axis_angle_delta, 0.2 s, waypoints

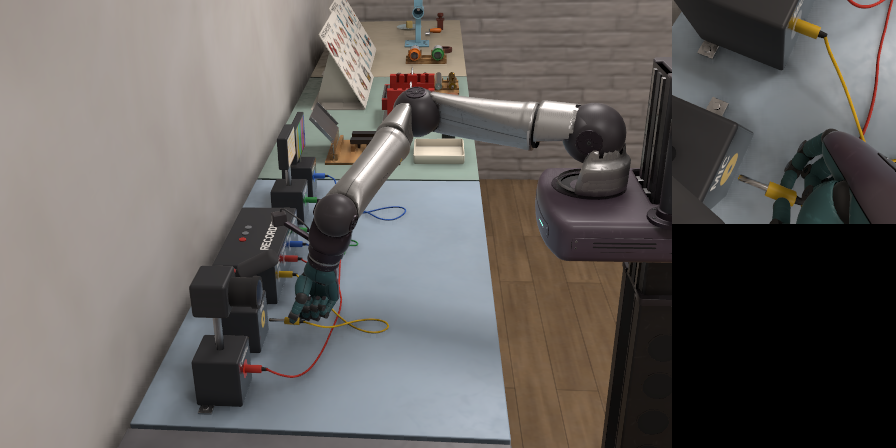R 617 224 40, 35 57 -75, 0 -80 -61, 2, tips 18 34 106, 19 57 108, 6 45 62, -10 43 56, -22 42 51. Base. Camera 363 1521 864, 12 -90 -42, -99 -11 -4

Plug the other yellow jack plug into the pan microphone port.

position: 1.0 -0.1 -0.2; gripper: 0.0; thumb: 0.1 0.8 -0.4; index: 0.1 -0.7 -0.4; middle: 0.0 0.0 0.0; ring: 0.0 0.0 0.0; little: 0.0 0.0 0.0
base: 0.0 0.0 0.0
